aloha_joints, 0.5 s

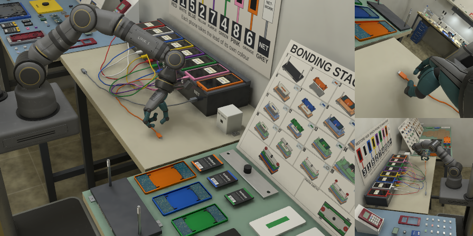R joints 17 43 -28 77 -13 82 143, 364 -339 27, 7 -20 -98, -100 -8 -5, 11, tips 14 23 91, 14 56 91, 5 37 62. Torso joints 473. Base. Camera -144 -1395 802, 41 74 -54, 88 -47 2
[0.290, 0.744, -0.487, 1.350, -0.222, 1.424, 2.491, 0.13, 0.014, 0.023, 0.091, 0.014, 0.056, 0.091, 0.005, 0.037, 0.062, 0.473, 0.000, 0.000, 0.000]

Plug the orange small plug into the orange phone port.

[0.309, 0.763, -0.495, 1.327, -0.195, 1.452, 2.520, 0.14, 0.014, 0.023, 0.090, 0.015, 0.057, 0.091, 0.005, 0.037, 0.062, 0.473, 0.000, 0.000, 0.000]
